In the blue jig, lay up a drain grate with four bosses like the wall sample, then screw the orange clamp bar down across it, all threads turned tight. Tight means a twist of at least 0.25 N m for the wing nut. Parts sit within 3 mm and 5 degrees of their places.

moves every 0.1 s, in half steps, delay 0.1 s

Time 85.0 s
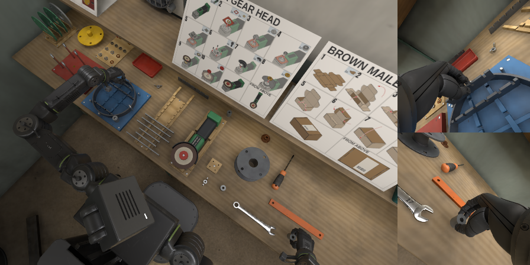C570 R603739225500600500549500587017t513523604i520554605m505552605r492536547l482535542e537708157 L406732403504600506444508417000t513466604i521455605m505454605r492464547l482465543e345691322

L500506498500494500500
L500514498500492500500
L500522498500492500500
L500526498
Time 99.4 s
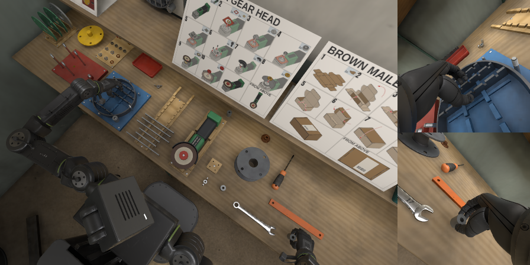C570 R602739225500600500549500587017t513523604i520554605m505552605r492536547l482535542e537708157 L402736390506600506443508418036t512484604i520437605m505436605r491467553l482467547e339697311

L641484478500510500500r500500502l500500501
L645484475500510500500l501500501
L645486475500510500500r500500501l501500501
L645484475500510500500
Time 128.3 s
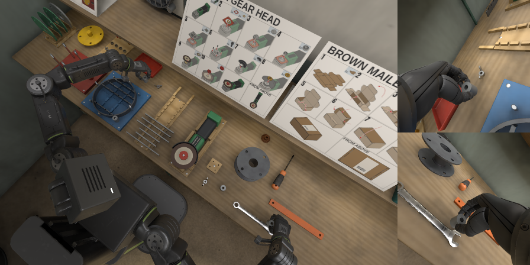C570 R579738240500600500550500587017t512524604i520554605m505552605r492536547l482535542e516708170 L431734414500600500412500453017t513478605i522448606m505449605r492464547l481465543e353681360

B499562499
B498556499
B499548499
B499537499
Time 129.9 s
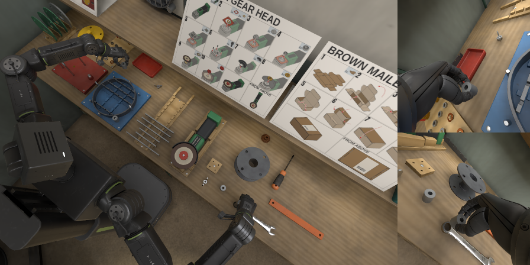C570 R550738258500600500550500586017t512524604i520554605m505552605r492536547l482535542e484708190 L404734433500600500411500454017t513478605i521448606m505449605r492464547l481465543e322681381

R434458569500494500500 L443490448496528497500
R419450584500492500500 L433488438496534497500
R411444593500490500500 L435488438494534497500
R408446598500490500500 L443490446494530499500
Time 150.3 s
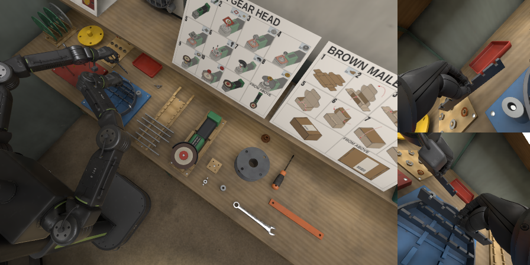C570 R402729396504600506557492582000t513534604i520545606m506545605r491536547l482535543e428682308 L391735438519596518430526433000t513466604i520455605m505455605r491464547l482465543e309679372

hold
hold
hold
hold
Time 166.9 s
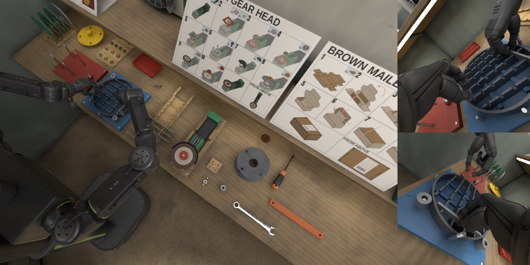C570 R411740376496600504420495559000t512534604i520544605m505545605r491536547l482535542e455689292 L375728386511598514444518419015t513474604i520447605m505447605r492466555l482467550e283673363

hold
R499502496
hold
hold
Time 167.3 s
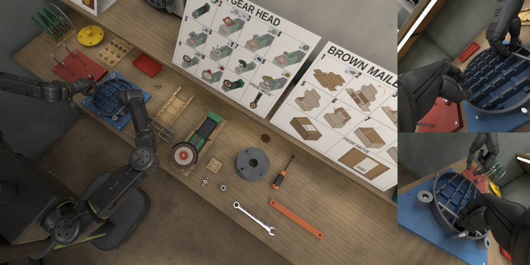C570 R411741376496600504420495559000t512534604i520544605m505545605r491536547l482535542e455690292 L375728386511598515444518419015t513474604i520447605m505447605r492466555l482467550e283673363

Rt505528484i495483491m498485491
Rt502510497i498494498m499495498
R501500496t500499500i500501500m500501500
Rt500499500i500501500
Rt500499500i500502500m500502500
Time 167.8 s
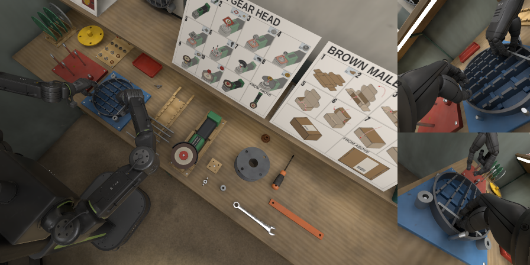C570 R411741376496600504420495559002t512532605i520546606m506547605r491536547l482535542e455690292 L375728386511598514444518419015t513474604i520447605m505447605r492466555l482467550e283673363

Rt500498500i500502500m500502500
Rt500495500i500506500m500506500r500499501l500499501
Rt500493500i500508500r500500503l501498502
Rt501492500i500508499m500503500r500499504l500499503
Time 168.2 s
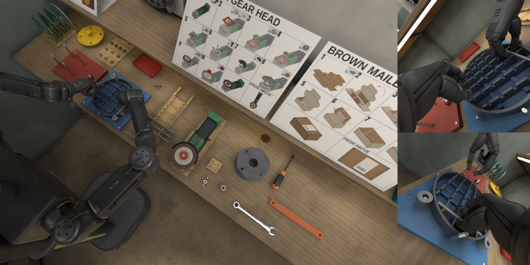C570 R411741376496600503419495559007t512531604i520549605m506551605r491536548l481535543e455690292 L375728386511598514444518419015t513474604i520447605m505447605r492466555l482467550e283673363

Rt501492500i500506499l501498504
Rr501498504l500499505
Rt501492501r500499504
R507498493i500501501r500499503
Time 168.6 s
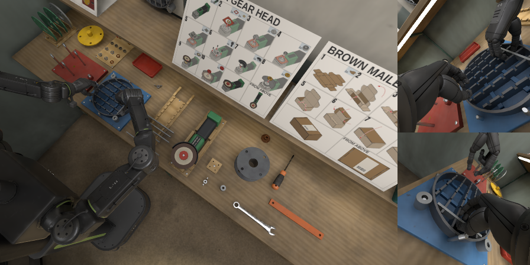C570 R411741376497600503419496559013t513529603i520555604m506553605r492534553l482532548e454690292 L375728386511598514444518419015t513474604i520447605m505447605r492466555l482467550e283673363

R507496493t500491501i500500501l501500501
Rt500491501i500499501r500500501
Rt499490502i500498501
R507494495t498486501i500502500m500504500
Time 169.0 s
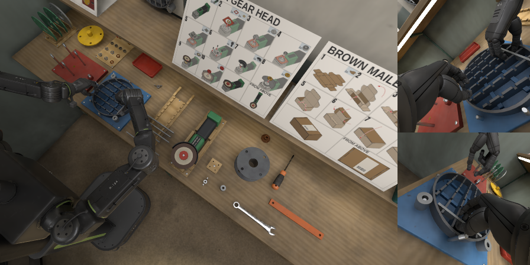C570 R411741376497600503419496559014t514528604i520556605m506553605r492534555l482532550e454690292 L375728386511598514444518419015t513474604i520447605m505447605r492466555l482467550e283673364

R507476495t498479500i501509500m500510500
R509454496t497476499i501513499m500511500
R516428491502502500500t495477498i500512499
R528414483502504500500t492481498i500505499e516450481 L507498495m500499500
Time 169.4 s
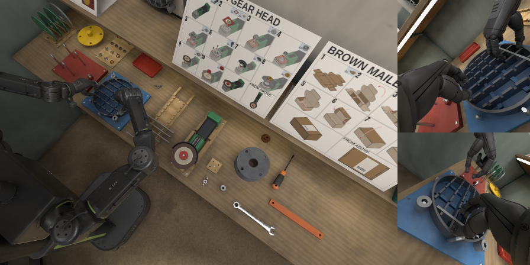C570 R411737375497600503420495560039t519513604i520565605m506562605r492534555l482532550e455689292 L375728385511598515444518419015t513474604i520447605m505447605r492466555l482467550e283673364

R551424459500510500500i500499500 L531498486500500502500t500496499i500502499m500501499
R576444433498516500500t497503501i500496501 L558498473497500504500t499500500i500501500m500501500
R599464411498522500500t501512502 L594498459495500503500t500496499i500502500m500502500e615464528
R610472403498524502500t502513501 L620498448495500505500t501491497i499504499m500504499r500500498l501500498e641462527
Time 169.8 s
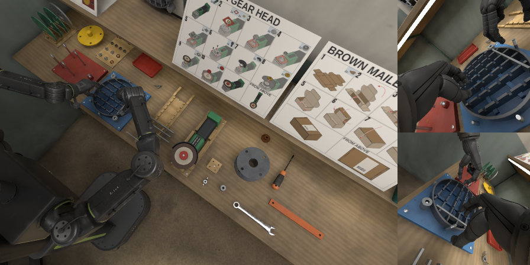C570 R419726369498600504424496564051t511502603i520566605m506564605r492534555l482532550e460681285 L381728383510599514443517419012t513472604i520448605m505447605r492466555l482467550e287672365

R615476400498524502500t502510501 L633498442493500505500t502485495i499507498m500506498e659466519
R615478400498524500500t501505500 L638498439493500505500t499505502i500498501m500499501r500500501l500500501e659474508
R613478400498524500500 L638498439493500505500t499510503l500500501e660482496
R613478400498526500500 L638498439493500505500l500500501e658492486
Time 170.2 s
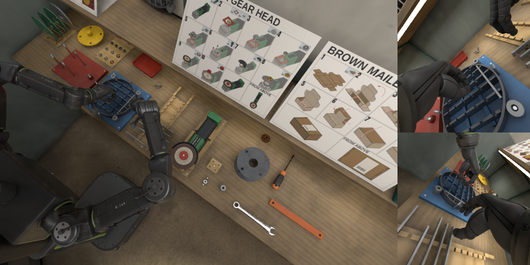C570 R438722354498600504433496574038t513514605i520565606m506564605r492534555l482532550e471679267 L401728375507599510443512419004t513467603i519450605m505450604r492466555l482467549e310666369

R613478400498526500500 L638504439493500505500e651500476
R613478402498526500500 L638510441493500503500e647510467
R613478402498524500500 L638520441493500503500e644522459
R613478402498524500500 L635526443493500503500e638532451
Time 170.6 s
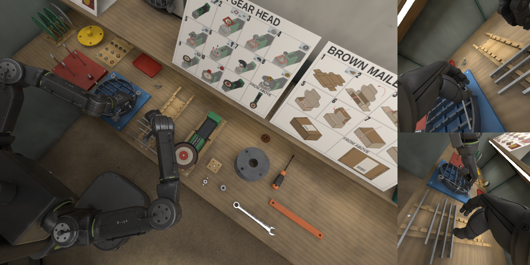C570 R456719339498600504444496583038t513514604i520565606m506564605r492534555l482532550e477678248 L423729366503600506443507418014t513474604i520448606m505448605r492466556l482467550e335665366

R613480402498524500500 L633530444493500503500e635542443
R613480402496526499500 L629532446493500503500e627548435
R610484403496526497500 L613528453e610554438
R610488403496526497500 L591524461496500501500e586560447
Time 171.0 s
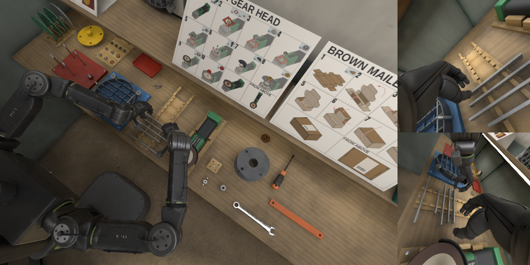C570 R474716324498600503456497590038t513514604i520565606m506564605r492534555l482532550e478680231 L445734357500600502443502418014t513474604i520448606m505448605r492466556l482467550e357670357

R610494403498524498500 L558516477e554548466
R610496403498524500500 L527508489e528532483
R610500403498524500500
R610506403498526500500
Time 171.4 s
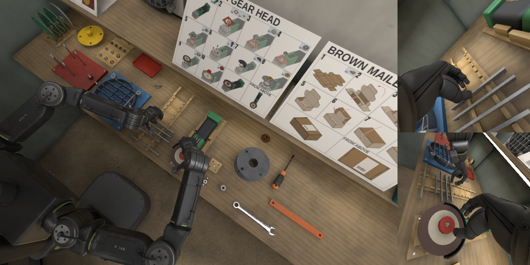C570 R492715308499600502468497595038t513514604i520565606m506564605r492534555l482532550e476682219 L455737353499600500443500418014t513474604i520448606m505448605r492466556l482467550e368677351

R610518403496526499500
R608532405496524497500
R605550410496524497500 L498498500
R598566413498522498500
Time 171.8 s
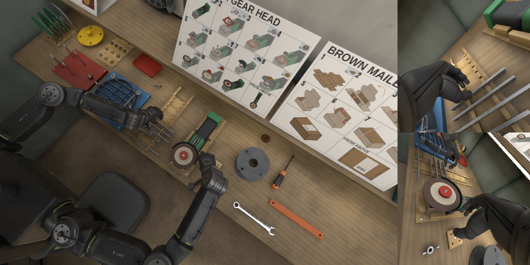C570 R510719293499600501482498598038t513514604i520565606m506564605r492534555l482532550e474685211 L455737353500600500443500418014t513474604i520448606m505448605r492466556l482467550e368678351

R596574417498522500500
R591576420498520500500
R581568430498518498500
R564556443498516498500
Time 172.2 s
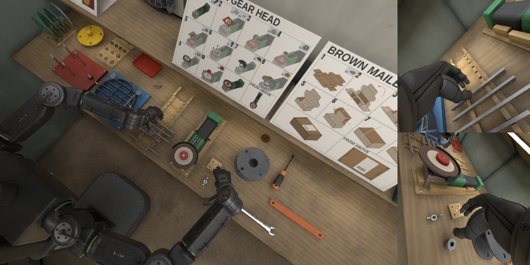C570 R526730280499600501493499600038t513514604i520565606m506564605r492534555l482532550e474688209 L455737353500600500443500418014t513474604i520448606m505448605r492466556l482467550e368678351

R540536463
R520516481
hold
hold
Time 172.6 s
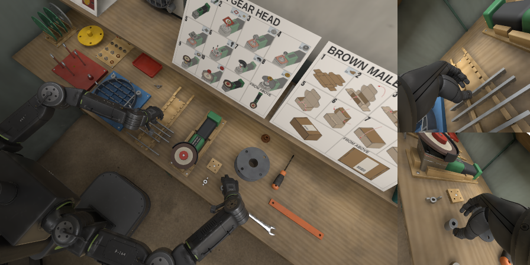C570 R533736274499600500499500600038t513514604i520565606m506564605r492534555l482532550e474689210 L455737353500600500443500418014t513474604i520448606m505448605r492466556l482467550e368678351

hold
R496498499
hold
hold
L496498501
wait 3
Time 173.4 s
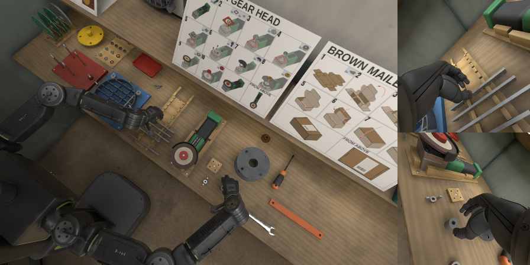C570 R533736274500600500499500600038t513514604i520565606m506564605r492534555l482532550e474689210 L455737353500600500443500418014t513474604i520448606m505448605r492466556l482467550e368678351

hold
R496518501
R494536501e503500507 Le500502498
R494550501
R496548501
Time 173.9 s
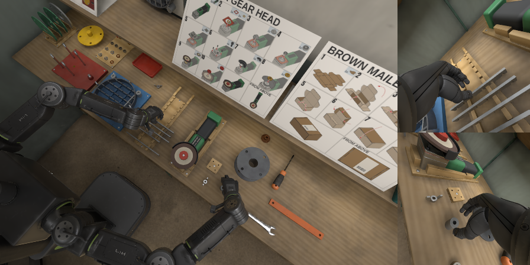C570 R533739274500600500499500600038t513514604i520565606m506564605r492534555l482532550e474689210 L455736353500600500443500418014t513474604i520448606m505448605r492466556l482467550e367678351

R496534499
hold
hold
Rt500502500i500496500m500497500
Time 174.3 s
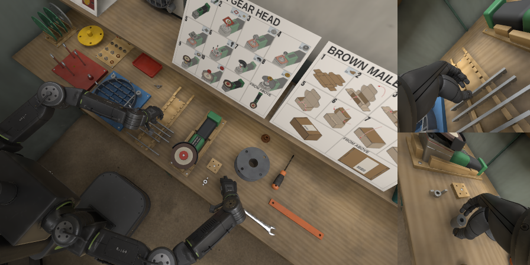C570 R533745274500600500499500600038t513514604i520565606m506564605r492534555l482532550e474690211 L455736353500600500443500418014t513474604i520448606m505448605r492466556l482467550e367678351

Rt500504500i500494500m500495500
Rt500504500i500494500m500495500
Rt500504500i500494500m500495500
Rt500504500i500494500m500495500
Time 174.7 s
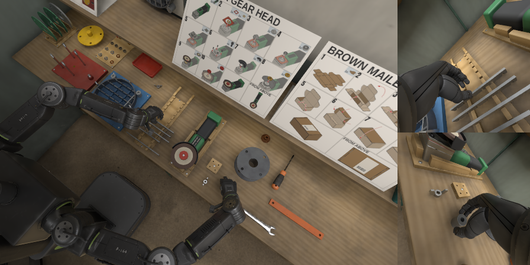C570 R533746274500600500499500600030t513517604i520559606m506560605r492534555l482532550e474690211 L455736353500600500443500418014t513474604i520448606m505448605r492466556l482467550e367678351

Rt500504500i500494500m500495500
Rt500504500i500493499m500495500
Rt500502500i500498499m500495500
Rt500504499i499497499m500498499
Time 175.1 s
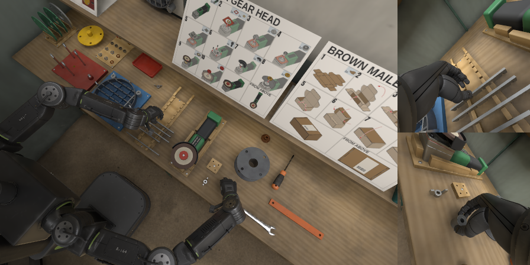C570 R533745274500600500499500600021t513520605i520553606m506554605r492534555l482532550e474690211 L455736353500600500443500418014t513474604i520448606m505448605r492466556l482467550e367678351

Rt501513497i499493498m499496498r500500498l500501499
Rt502521494i498490497m499492496l500500498
Ri498490497r500500497
Rt502520494i498489497m500491496l501500498
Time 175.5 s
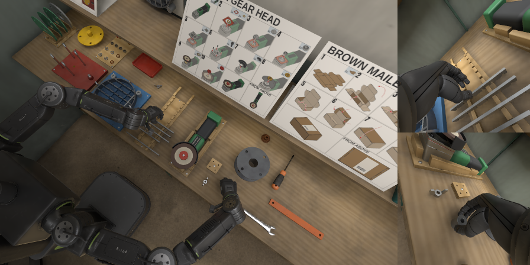C570 R533746274500600500499500600018t513522604i520552605m505553605r492534554l482533549e474690211 L455736353500600500443500418014t513474604i520448606m505448605r492466556l482467550e367678351

Rr500500498l501501498
Rr500500498
Rr500500498l500500498
hold
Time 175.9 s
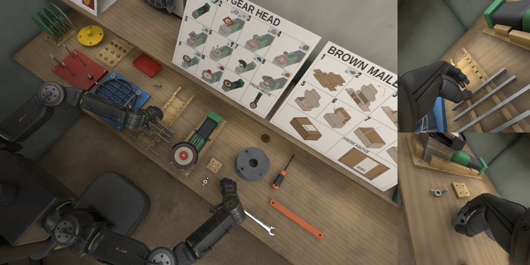C570 R533745274500600500499500600018t513522605i520551606m506553605r492534551l483533546e474690211 L455736353500600500443500418014t513474604i520448606m505448605r492466556l482467550e367678351

Rr500500498l500500498
hold
hold
Rr500501498l500501499
R496498501
R494496501
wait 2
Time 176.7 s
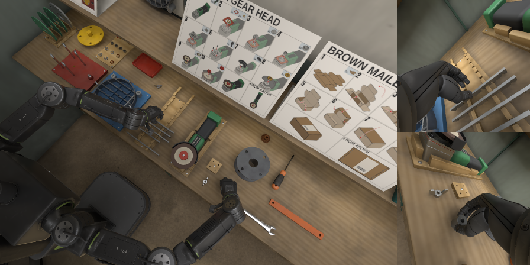C570 R533745275500600500499500600018t513522605i520551606m506553605r492535548l482534543e474690211 L455736353500600500443500418014t513474604i520448606m505448605r492466556l482467550e367678351

hold
Rr500501499l500501499 L496518499e504522501
L496538497e506546503
L496550497e507560503
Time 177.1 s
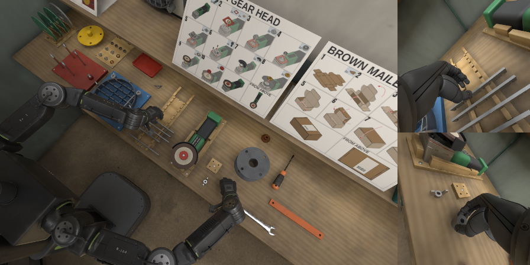C570 R532745275500600500499500600018t513522605i520551606m506553605r492535547l482535543e474690211 L455738353500600500443500418014t513474604i520448606m505448605r492466556l482467550e367678351

L498550498e504562503
L496536499500498500500
hold
hold
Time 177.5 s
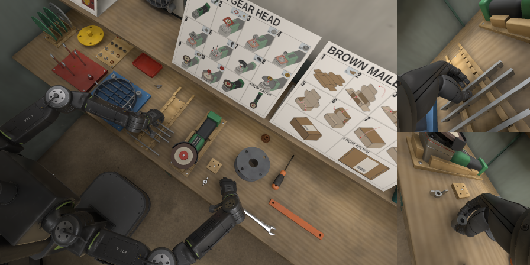C570 R532745275500600500499500600018t513522605i520551606m506553605r492536547l482535542e474690211 L455745353500600500443500418014t513474604i520448606m505448605r492466556l482467550e368687352

Lt500498500i500504500m500503500
Lt500496500i500506500m500505500
Lt500496500i500506500m500505500
Lt500496500i500507499m500505500
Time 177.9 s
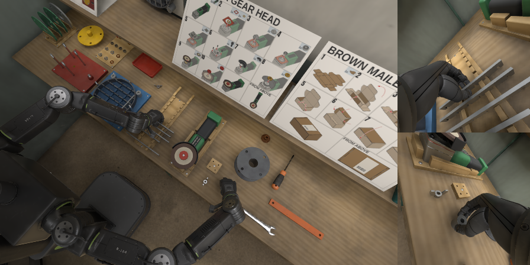C570 R532745275500600500499500600018t513522605i520551606m506553605r492536547l482535542e474690211 L455746353500600500444500417008t513472604i520452606m505451605r492466556l482467550e368688352

Lt500496500i500506499m500505500
Lt500496500i500502499m500501499
Lt500493498i499505498m500504498r500500499
Lt502478490i497512495m499511494r500500498l500500498
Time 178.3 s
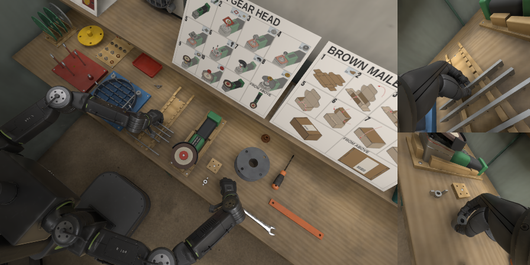C570 R532745275500600500499500600018t513522605i520551606m506553605r492536547l482535542e474690211 L455746353500600500444500417003t513469605i520454606m505454606r492466556l482467550e368688352

Lt505466479i495520490m498518489r500500497l501500498
Lt506464476i494522488m498519487
Li493522488m498520487r500500498l501499498
Li494523488r500500498
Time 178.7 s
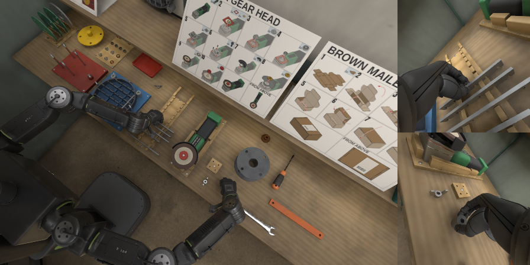C570 R532745275500600500499500600018t513522605i520551606m506553605r492536547l482535542e474690211 L455746353500600500444500417000t513466604i520455606m506455605r492466553l483467548e368688352

Lr500500498l500500498
Lr500500498l500500498
hold
Lr500500498l500500498
hold
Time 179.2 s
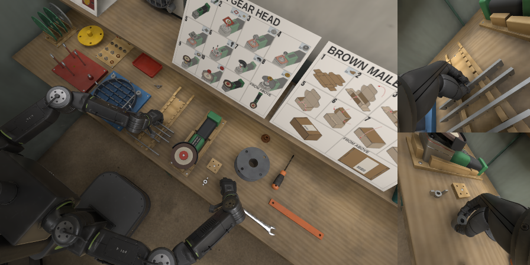C570 R532745275500600500499500600018t513522605i520551606m506553605r492536547l482535542e474690210 L455746353500600500444500417000t513466603i521455606m506455605r492466550l482467545e368688352

R498494500 L496494497
R498484500 L496478499r500499498l500499499e500502500
R496468499 L494458501e495490503
R496456499 L476440506500504500500e481462515
R494450499 L457428512500506500500e463428523
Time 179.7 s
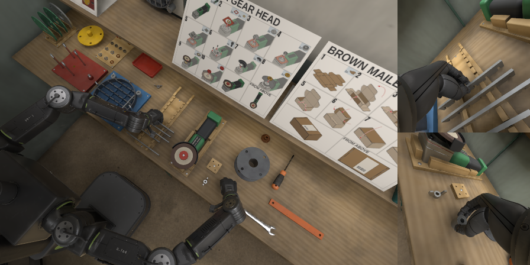C570 R533744275500600500499500600018t513522605i520551606m506553605r492536547l482535542e474690210 L455744353500600500444500417000t513466604i521455606m506455605r492465548l482466543e367688352

R496448499 L433420522500508500500e436404534
R496450501t503522492i498488495m499490496r499501500 L411416530500510500500e416408543
R496462501t503523491 L391422536498512500500e392420550
R496478499t503523492 L378434542498516500500r500499499l500499500e377424547
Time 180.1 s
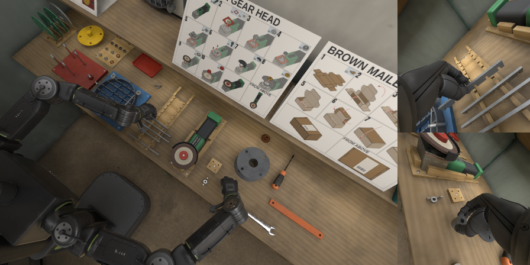C570 R532736275500600500499500600017t513522604i520551606m505553605r492536547l482535542e474688210 L446732356500600501440501420000t513466604i521455606m505455605r492465547l482466543e359675357

L367450544500516502500e367440544
L363462545500518502500e358458540
L361470544500518502500e353478535
L361472546500518502500e348492528
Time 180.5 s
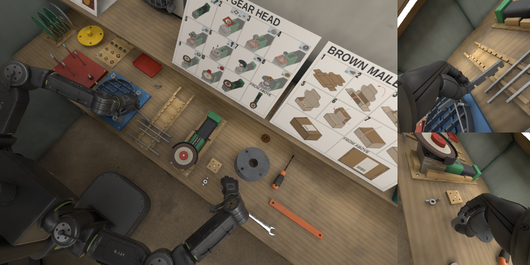C570 R532734275500600500499500600017t513523604i520551605m505553605r491536547l482535542e474688210 L427723362500600501434501425000t513466604i521455606m505455605r492464547l482465543e338665365

L359474544498518502500
L359474544498518502500
R498496500498500498500 L359474544500518502500
L361474546500518500500
